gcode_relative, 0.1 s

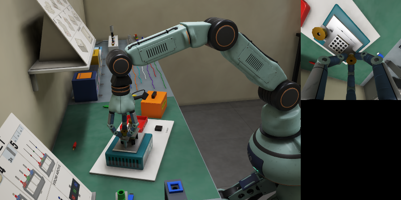R 574 103 945, 1 0 -100, 10 100 0, 21, tips 0 -18 145, 17 10 146, -15 10 146. Base. Camera 558 987 1469, -8 -90 -42, -99 11 -4

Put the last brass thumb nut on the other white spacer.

G91 G1 X-0.6 Y-0.1 Z-0.4 A0.0 B0.0 C-11.8 S5.9
